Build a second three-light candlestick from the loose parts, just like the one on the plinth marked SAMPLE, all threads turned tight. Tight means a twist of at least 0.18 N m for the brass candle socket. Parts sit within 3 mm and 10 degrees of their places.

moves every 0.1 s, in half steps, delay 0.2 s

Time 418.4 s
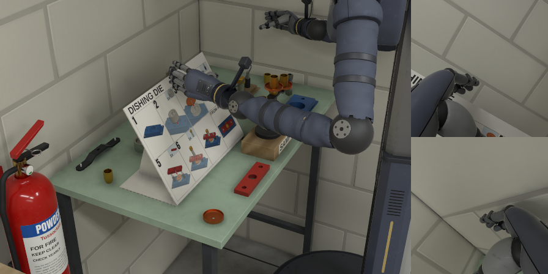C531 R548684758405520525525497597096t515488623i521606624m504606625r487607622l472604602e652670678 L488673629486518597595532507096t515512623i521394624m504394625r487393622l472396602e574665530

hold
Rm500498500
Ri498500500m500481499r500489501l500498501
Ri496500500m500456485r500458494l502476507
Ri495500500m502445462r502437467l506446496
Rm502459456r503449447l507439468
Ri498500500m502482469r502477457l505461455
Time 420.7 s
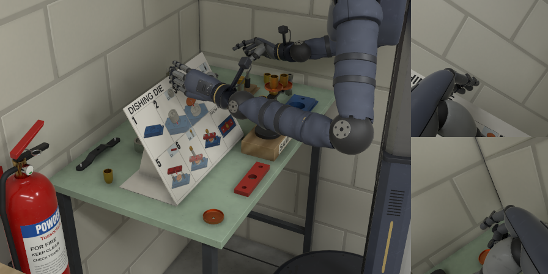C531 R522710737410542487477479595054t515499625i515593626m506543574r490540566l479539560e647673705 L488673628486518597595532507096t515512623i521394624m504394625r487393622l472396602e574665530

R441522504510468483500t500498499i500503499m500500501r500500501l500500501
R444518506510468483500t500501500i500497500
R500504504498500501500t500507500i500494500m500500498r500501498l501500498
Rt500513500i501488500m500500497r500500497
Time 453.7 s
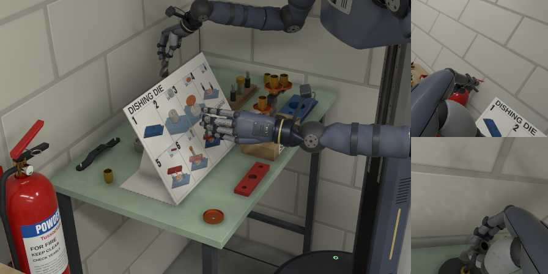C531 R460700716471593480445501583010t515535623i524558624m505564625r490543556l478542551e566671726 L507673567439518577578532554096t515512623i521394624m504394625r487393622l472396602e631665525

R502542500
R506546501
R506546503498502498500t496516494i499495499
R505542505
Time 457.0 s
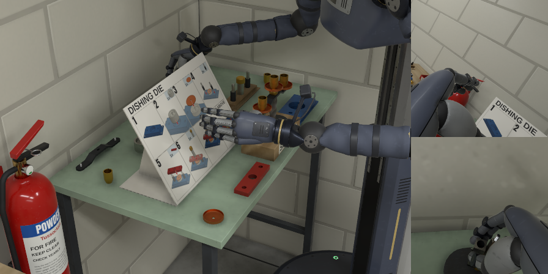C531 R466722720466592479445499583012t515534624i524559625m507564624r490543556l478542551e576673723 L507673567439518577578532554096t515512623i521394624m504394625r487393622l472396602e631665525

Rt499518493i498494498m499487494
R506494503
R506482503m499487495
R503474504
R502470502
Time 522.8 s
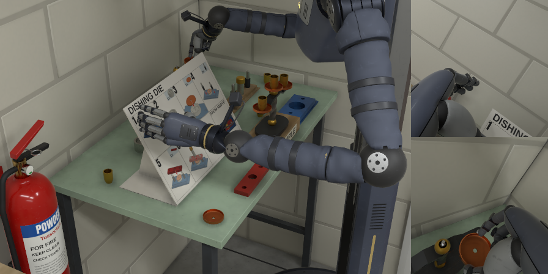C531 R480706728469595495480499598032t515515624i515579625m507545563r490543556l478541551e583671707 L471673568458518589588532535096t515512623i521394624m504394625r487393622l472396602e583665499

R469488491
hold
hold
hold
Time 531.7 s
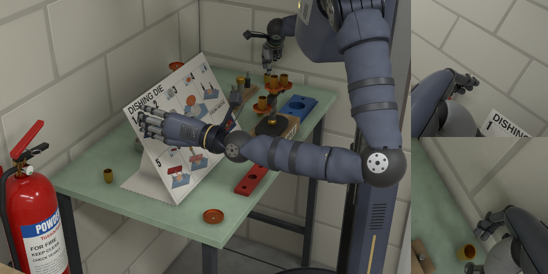C531 R552734763500600500498500600042t514518624i523576626m506575625r490540566l479539560e618655701 L471672568458518589588532535096t515512623i521394624m504394625r487393622l472396602e583665499

R500520500
R500512500
hold
hold
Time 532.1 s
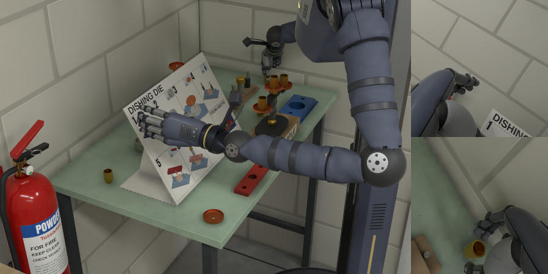C531 R552740763500600500498500600042t515518624i523576626m506575625r491540566l479539560e616657701 L471673568458518589588532535096t515512623i521394624m504394625r487393622l472396602e583665499

Rt500504500i500495500m500496500
Rt500512500i500488500m500488500
Ri500488500
Rt500502500i500498500m500499500
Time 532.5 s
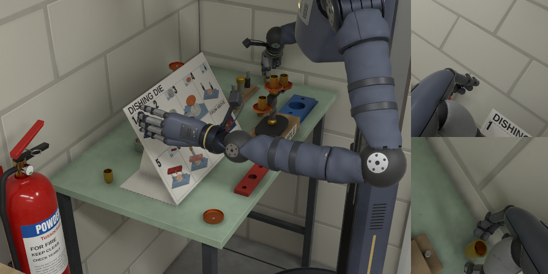C531 R551740763500600500497500600038t515520624i523573626m506573625r491540566l479539560e616658701 L471673568458518589588532535096t515512623i521394624m504394625r487393622l472396602e583665499

Rt500506499i500497499m500498499r500500498l500501499
Rt501511497i500495498m500495498r500500497l500500497
Rt501515496i499492498m500492498l501500497
Rt501511497i499495499m500494498r499500497l501500497
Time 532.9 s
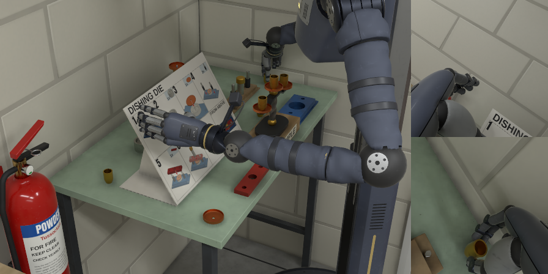C531 R551740763500600500498500600022t515528624i523565625m506566625r491540565l479539559e616658701 L471673568458518589588532535096t515512623i521394624m504394625r487393622l472396602e583665499

Rt500508498i499496499r499500497l501501497
hold
Rr500500497l500500498
R500496500l500500498
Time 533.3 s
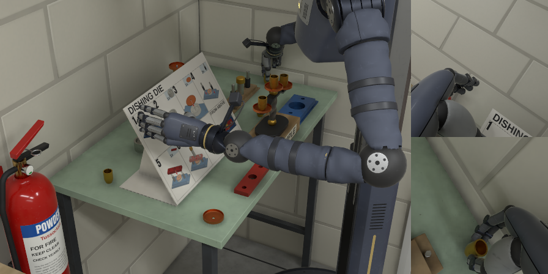C531 R551740763500600500498500600020t516529624i523564625m507565625r490540561l479540555e616658701 L471673568458518589588532535096t515512623i521394624m504394625r487393622l472396602e583665499

R498476498
R492454497i500497499r500501498l500501498
R471436493
R448426487500498500500e492488525
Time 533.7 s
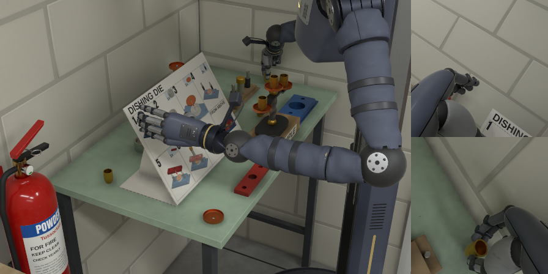C531 R551737763500600500498500600020t516529624i523564625m507565625r490540559l479540553e617657701 L471673568458518589588532535096t515512623i521394624m504394625r487393622l472396602e583665499

R430428483500496500500t500510497i499496499r500501499l500501499e481492534
R421436478500492500500t501512497i499495499m499493498r500501499
R413446473498486500500l500501499
R410452469498482500500t501513497i499494499r500501499
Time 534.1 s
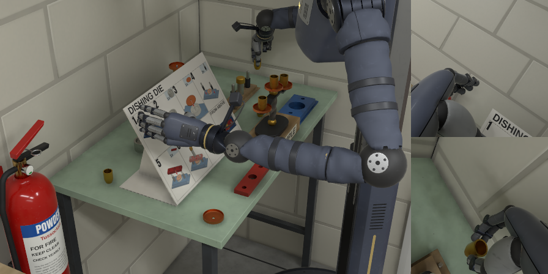C531 R539722760500600501495499600020t515529624i524564625m507565625r490541557l478541551e616654706 L471673568458518589588532535096t515512623i521394624m504394625r487393622l472396602e583665499

R408462465500476500500m500492497e452502539
R406470463500470500500e450498541
R408476461500466500500e448498539
R409480457500464500500e447498535
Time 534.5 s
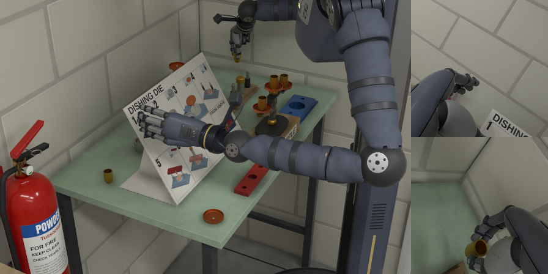C531 R520713753500600500480500598019t516530624i524563625m506565625r490542556l478542551e606656713 L471672568458518589588532535096t515512623i521394624m504394625r487393622l472396602e583665499

R411480455500462500500e445496534
R411478453498462500500e443494532
R413474451498464502500t500512496r499501500e441494530
R419470450500464502500
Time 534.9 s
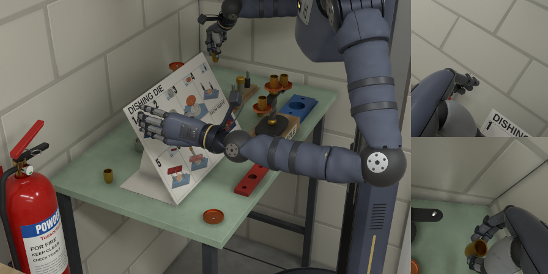C531 R500708743501600500454500589019t516530624i524563625m506565625r490542556l478542551e594655721 L471672568458518589588532535096t515512623i521394624m504394625r487393622l472396602e583665499

R429470455500462500500
R440474462498462500500
R453480471498464500500
R461482476500464502500
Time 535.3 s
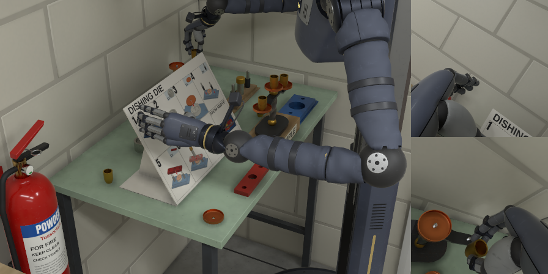C531 R483702733500600500432500573019t515530624i524563625m506565625r490543556l478542551e582653727 L471673568458518589588532535096t515512623i521394624m504394625r487393622l472396602e583665499

R468484477500464502500
R470488479500464500500
R474490483498462500500e484466524
R476492484498464500500e488462525
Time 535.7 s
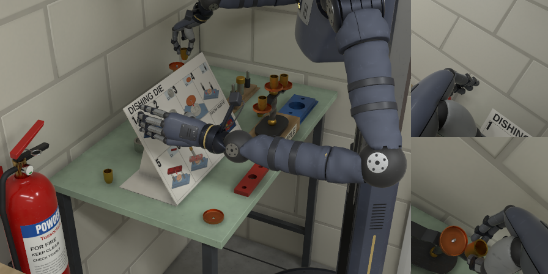C531 R475699728500600501414500552019t515530624i524563625m506565625r490543556l478542551e576649732 L471672568458518589588532535096t515512623i521394624m504394625r487393622l472396602e583665499

R481492488500468502500
R483492490500472502500
R491496493500484500500
R498498498500494500500
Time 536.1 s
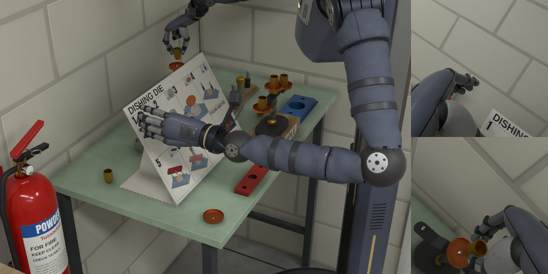C531 R470697725500600501404500528019t515530624i524563625m506565625r490543556l478542551e572642736 L471673568458518589588532535096t515512623i521394624m504394625r487393622l472396602e583665499

hold
hold
hold
R500504498498500502500
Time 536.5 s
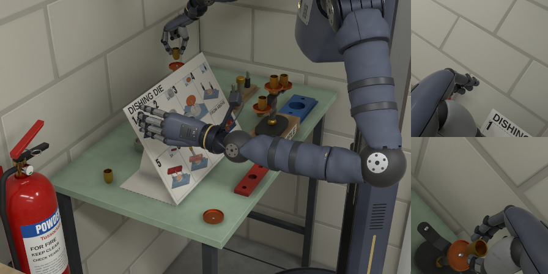C531 R469697724500600501403500523019t515530624i524563625m506565625r490543556l478542551e571640738 L471673568458518589588532535096t515512623i521394624m504394625r487393622l472396602e583665499

R502508498
R502510498500500502500
R502510498500500504500
R502512498
R502512500500500502500
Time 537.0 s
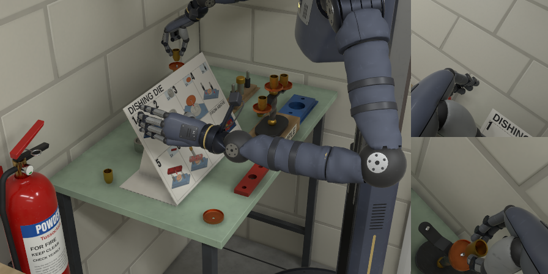C531 R469699724499600500403499523019t515530624i524563625m506565625r490543556l478542551e572641737 L471673568458518589588532535096t515512623i521394624m504394625r487393622l472396602e583665499

R500510500500500502500
R500510498500500502500
R500510498500500502500
R500510500
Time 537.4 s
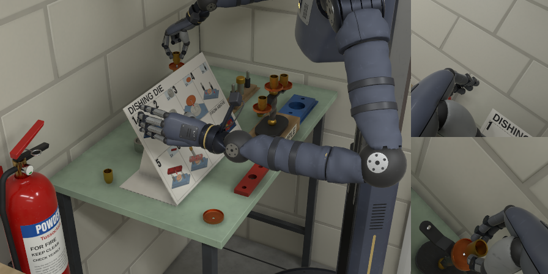C531 R470701724497600500403497523019t515530624i524563625m506565625r490543556l478542551e573643736 L471673568458518589588532535096t515512623i521394624m504394625r487393622l472396602e583665499

R500510500
R500510500
hold
hold
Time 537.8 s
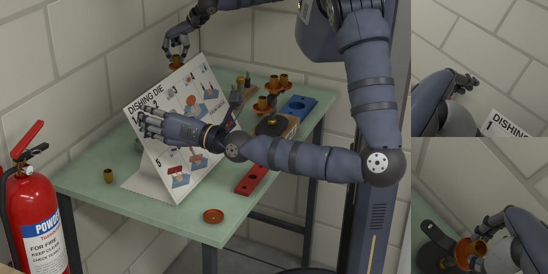C531 R470704724496600500403496523019t515530624i524563625m506565625r490543556l478542551e573645735 L471673568458518589588532535096t515512623i521394624m504394625r487393622l472396602e583665499

R500502500
hold
Re503510494
Re508534477
Re510554463
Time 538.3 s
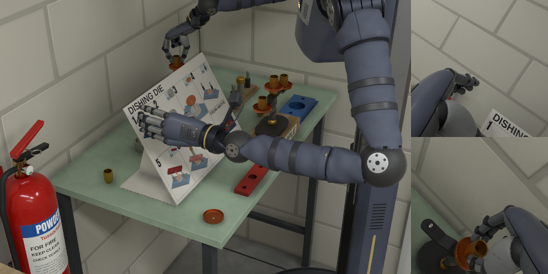C531 R470704724496600500403496523019t515529624i523562625m506564625r490543556l478542551e573645735 L471673568458518589588532535096t515512623i521394624m504394625r487393622l472396602e583665499

Re510560455
Re505558449
Re501558446
Re499548452
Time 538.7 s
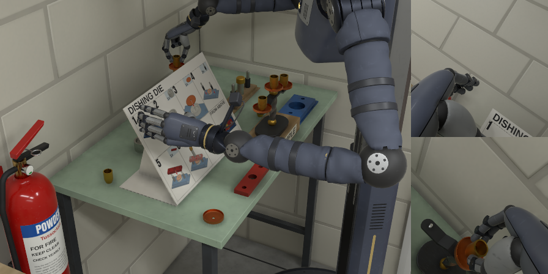C531 R470704724496600500403496523019t515529624i523562625m506564625r490543556l478542551e575654728 L471673568458518589588532535096t515512623i521394624m504394625r487393622l472396602e583665499

hold
hold
R500502500500512500500
R500502500500528500500
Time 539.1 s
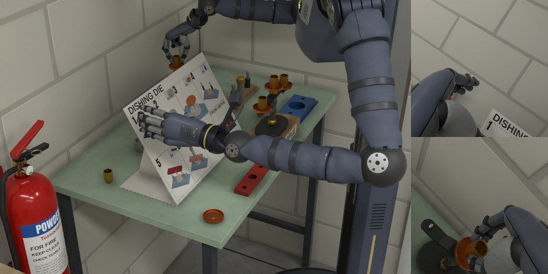C531 R470704724496600500403496523019t515529624i523562625m506564625r490543556l478542551e575663719 L471672568458518589588532535096t515512623i521394624m504394625r487393622l472396602e583665499

R500502500498554500500t501511497
R500502500496578500500
R500502500496590498500i499496498m500493497
R502502500496592498500t501510498
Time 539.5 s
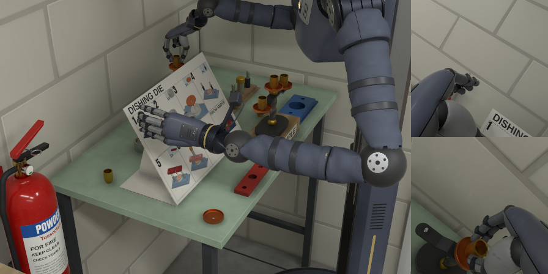C531 R469704724495600500410496543019t515529624i524562625m506565625r490543556l478542551e573669713 L471672568458518589588532535096t515512623i521394624m504394625r487393622l472396602e583665499

R502502500496592498500
R502502500498592498500
R502502498498594498500
R502502498498590498500t500507498i499496499m500495498e416500446
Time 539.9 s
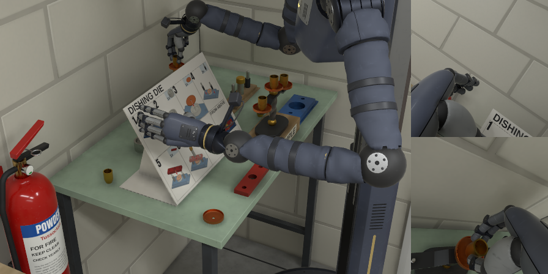C531 R469704724495600499456499590019t515530624i524563625m506565625r490543556l478542551e561679695 L471673568458518589588532535096t515512623i521394624m504394625r487393622l472396602e583665499

R502502498498566498500t500502500i500499500m500498500
R504502498498538498500t500499500i500501500m500501500
R504502498499508494500t500497500i500502500m500502500
R502502498501480492500t500496500i500503500m500503500
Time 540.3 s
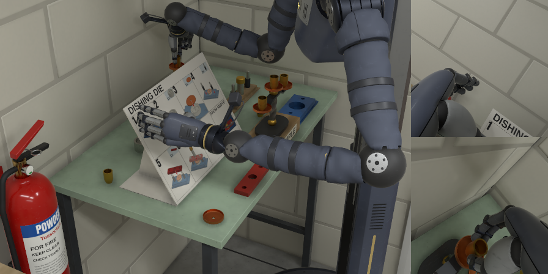C531 R469704724496600500515500599020t516530624i524564625m507566625r490543556l478542551e544679683 L471673568458519589588532535096t515512623i521394624m504394625r487393622l472396602e583665499

R500500500501444494500
R500500502500412498500
R502500502500398500500e594494571
R502498502500396500500t500499500r500499502l500499501
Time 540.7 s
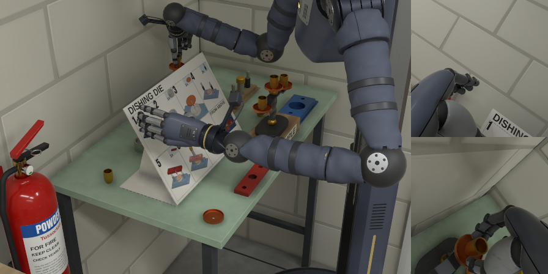C531 R469704724500600500501500600027t516526624i524568625m507569625r490543556l478542551e546679686 L471673568458518589588532535096t515512623i521394624m504394625r487393622l472396602e583665499

R500498500500394500500i500501500r500498505l501497503
R498498500498394502500t499499500i500502500r500499504l500499504
R498498500498396502500r501497504l501499503
R500498500498396502500t500499500r501498504l501500505
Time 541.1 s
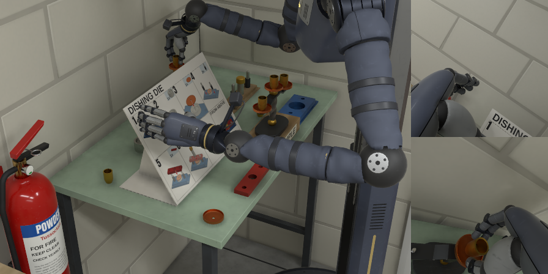C531 R470705724501600501431500573028t516525624i524568625m507569625r490542558l478540552e564676701 L471672568458518589588532535096t515512623i521394624m504394625r487393622l472396602e583665499

R500496502498398502500t500499500
R500496502498400502500r500500502l500500504
R498498502498400500500r499500502e472432563
R496498502498402500500t500502500i500498500m500498500r499501502
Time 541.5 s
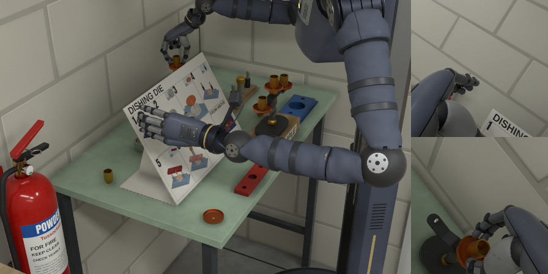C531 R470705723501600501400501504030t515524624i524570625m507569625r491539564l479539558e573661722 L471672568458518589588532535096t515512623i521394624m504394625r487393622l472396602e583665499

R496496502496424502500t500505500i500496500m500495500
R498494502498454502500i500496500
R500496500498488502500t500501500i500495500m500495500
R500498498498514500500t500499500i500495500m500495500
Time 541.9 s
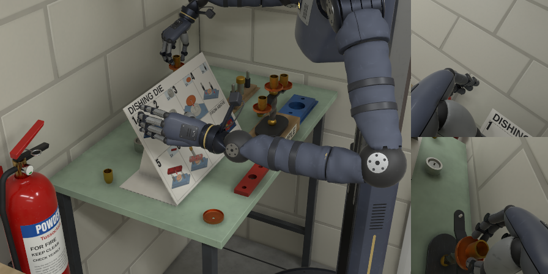C531 R470705724500600501419501441027t515526624i524568625m507567625r490540566l478539560e565651731 L471673568458519589588532535096t515512623i521394624m504394625r487393622l472396602e583665499

R500500500500548500500i500495500m500498500
R502500500500578500500t500505499i499500500m500499499e547518485
R502500498500592500500t500509498i499499499m499497498r500500498l501500498
R502498500500594500500t501511498i499498499m499495498r500500497e529552453
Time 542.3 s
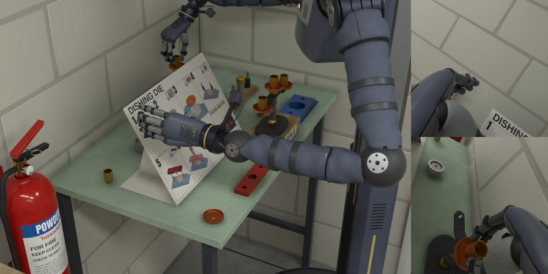C531 R469705724500600500414500448022t515525625i524562625m507563626r490540566l478539560e567651731 L471673568458518589588532535096t515512623i521394624m504394625r487393622l472396602e583665499

R500498502502596500500t501510497i499496498m499492497l501500497
R498500502502600500500t501508498r500500497
R500498500502604500500t500507498r500500497l501500498
R500498500502606500500l500500498
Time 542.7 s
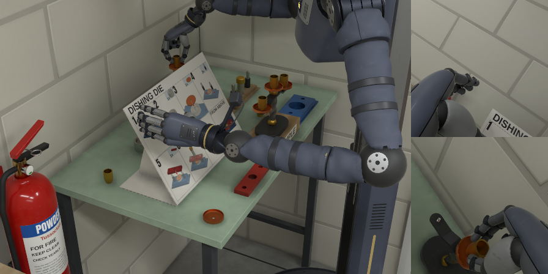C531 R470705723500600500401501515019t516530624i524563625m506565626r490540564l479540557e573661722 L471672568458518589588532535096t515512623i521394624m504394625r487393622l472396602e583665499

R502498502502604500500r500500497l500500498
R502498502502604500500t499507498l500500498
R504498500500604500500
R504498500500604498500t498508498r500501498l500501498
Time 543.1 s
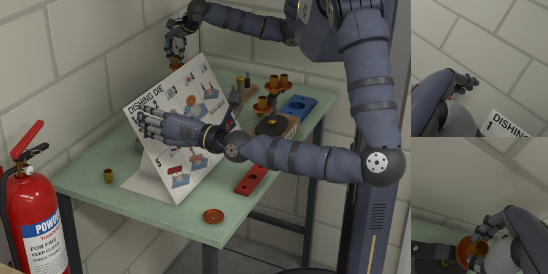C531 R469705724500600500440500580019t516529624i523562624m506565626r490540560l479540555e563675702 L471673568458519589588532535096t515512623i521394624m504394625r487393622l472396602e583665499

R502498498502590498500t499504499i500498499m500496498l500500499
R502498498502560498500t500501500i500500501m500499500r500500501l500500501
R504498498500526498500t501499500i500502500m500501500
R504498498500496498500t501497500i500502500m500502500
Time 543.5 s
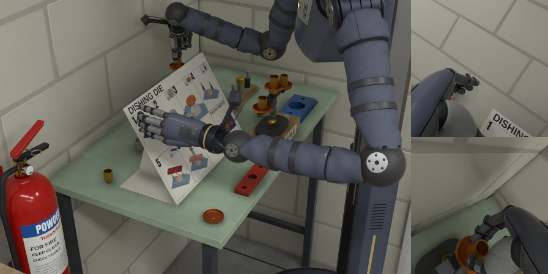C531 R469704724499600500509500600019t515529624i523562624m506565626r490541558l478540553e545679687 L471673568458519589588532535096t515512623i521394624m504394625r487393622l472396602e583665499

R504500498500464498500t500496500i499502499m500503499e535504527
R502500500500428500500t500497500
R502500502500404500500t500499500m500501500
R500500502500396500500
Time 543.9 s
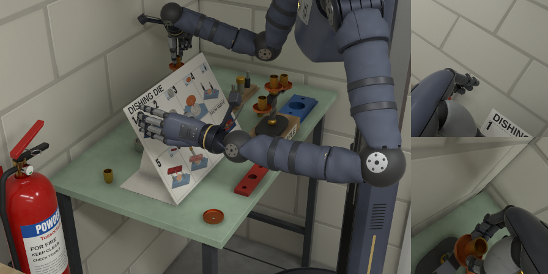C531 R469704724500600500510500600026t516527624i524567625m506568626r490540560l478540554e544678687 L471673568458518589588532535096t515512623i521394624m504394625r487393622l472396602e583665499

R500500500500394500500e589470583
R500500500500394500500
R500498500498394500500m500501500
R500498500498394500500
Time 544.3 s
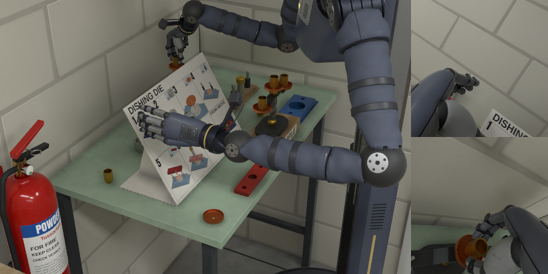C531 R470705724500600501441500581027t516526624i523567624m506569626r490540560l478540554e563676701 L471672568458518589588532535096t515512623i521394624m504394625r487393622l472396602e583665499

R500498500498396502500t499499500i501501500r500500502l500500501
R500498500498398502500i501502501l501499503
R498498502498400500500l501499504e483422570
R498498504498402500500t499499501r500500502l501499504
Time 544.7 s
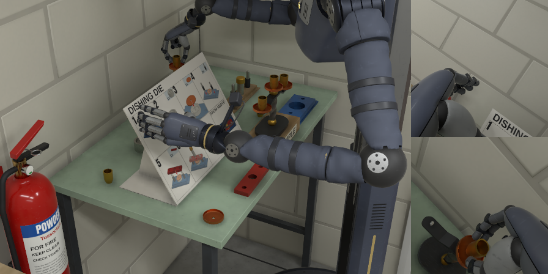C531 R470705723501600501401501516028t516526624i523567624m506570626r490540560l478540554e573662721 L471672568458518589588532535096t515512623i521394624m504394625r487393622l472396602e583665499

R496498502498410502500t499503500i500496500m500494499r500500504
R496496502498434502500t500504500i500495500
R498496502498464502500t500505500i500495500m500494500
R500498500498496502500t500499500i500495500m500496500
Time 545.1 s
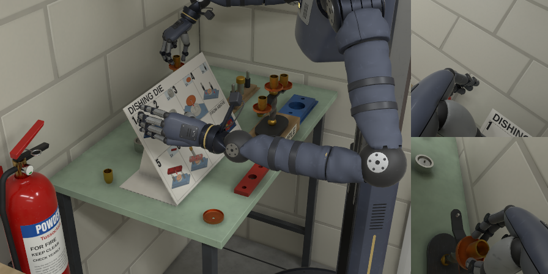C531 R470705723501600501415501448029t515525624i524568625m506569626r490540564l479539559e567648733 L471672568458518589588532535096t515512623i521394624m504394625r487393622l472396602e583665499

R500498500498524500500t500501500i500499500m501500500
R500500498500558500500t500505499i499499499m500499499e537524484
R500500500500582500500t500509498i499498499m500497498r500500497l500500498e547548465
R502500500500594500500t500507498m500498499l501500497
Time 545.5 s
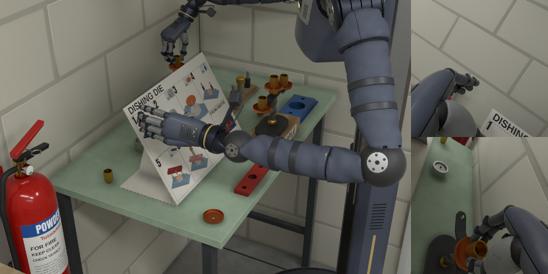C531 R470704724500600500419500441023t515525625i524562625m506564626r490540566l479539559e565648733 L471673568458518589588532535096t515512623i521394624m504394625r487393622l472396602e583665499

R500498500500600500500t501508498m500496498r500500497e524564439
R500498500502602500500i500496499m500494498r500500497l501501497
R498500500502604500500t501507499m499493498r500500497
R500500502502604500500t501507498i499495498m499492497r500500497l500500498
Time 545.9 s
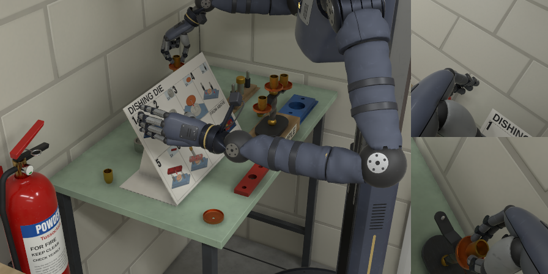C531 R470705723500600500400500503020t515529624i523563625m507566625r490540563l479539557e573659723 L471672568458518589588532535096t515512623i521394624m504394625r487393622l472396602e583665499

R502498500502604500500t501508498r500500497l500500498
R502500500502606500500t500509498i499495499l500500498
R502500500500606500500r500501498l500501498
R502498500500604498500
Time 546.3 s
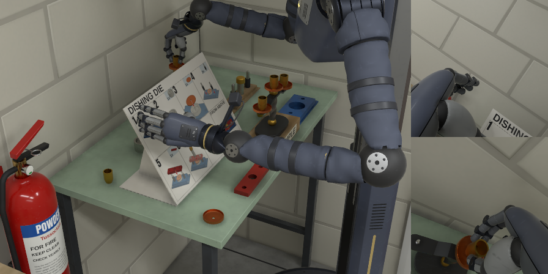C531 R469705724500600500430500572019t516530624i524562625m506565625r490540559l479539554e566674704 L471673568458518589588532535096t515512623i521394624m504394625r487393622l472396602e583665499

R504498498500602498500t499507498m500493498
R504500498500578498500t500503499i499498499m500497499e423496457
R504500496500548496500t500499500i500501500m500501500r500499501l500499501
R504500496500522496500t500498500i500502500m500502500
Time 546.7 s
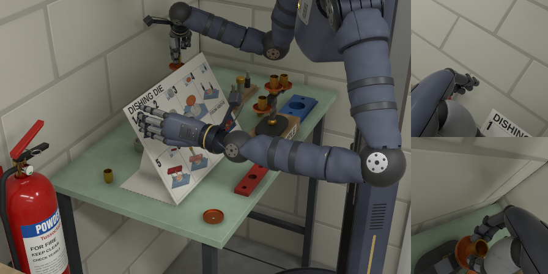C531 R469704724499600500501500600019t516529624i524562625m506565625r491540557l479540552e547679687 L471673568458519589588532535096t515512623i521394624m504394625r487393622l472396602e583665499

R504498498500508498500t500497500i500503500m500503500
Rt500496500i500503500m500503500
Rt500498500m500502500
hold
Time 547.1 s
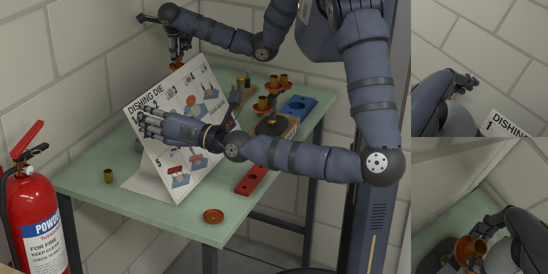C531 R470704724500600500524500597024t516527624i524566626m506567625r491539558l478539553e540678684 L471673568458518589588532535096t515512623i521394624m504394625r487393622l472396602e583665499

R498502500500490500500
R496502502500476500500
R498502502500448500500
R500500502500416500500i499501500r500500502l500500502
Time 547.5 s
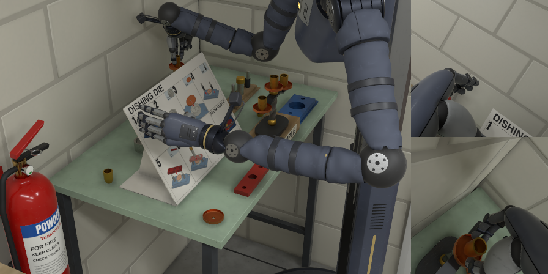C531 R469704724500600500521500598028t516525624i524568626m506569625r491539558l478539553e541678684 L471673568458518589588532535096t515512623i521394624m504394625r487393622l472396602e583665499

R502500502500400500500t499499500i499502500r500500503l500500503e593494569
R502498502500396500500l501499503
R500498500498394500500r499501505l501499503
R500498500498394500500l500500502
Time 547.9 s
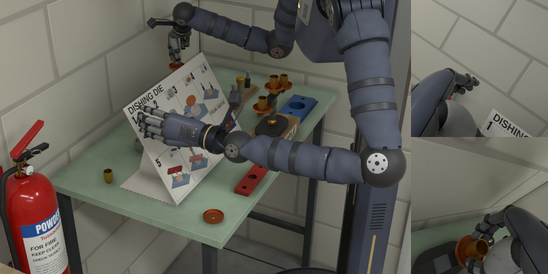C531 R469705724500600501468500595029t516525624i524569626m506569625r491539560l478539555e555679694 L471673568458518589588532535096t515512623i521394624m504394625r487393622l472396602e583665499

R500498500498396502500l500500502e562436596
R500498500498396502500r500500502
R500498500498398502500l500500501
R500498502498400502500l500501501e498420579
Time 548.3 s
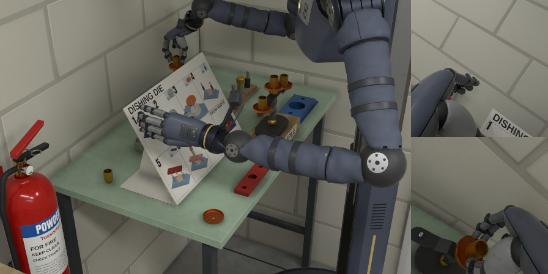C531 R469705724501600501410501545030t515524624i523570626m506569625r490540565l479539558e570669713 L471672568458518589588532535096t515512623i521394624m504394625r487393622l472396602e583665499

R500498502498402500500
R498498502498404500500e458454538
R496498502498420502500t500507501i500494500m500495500
R498498500498446502500t500509501
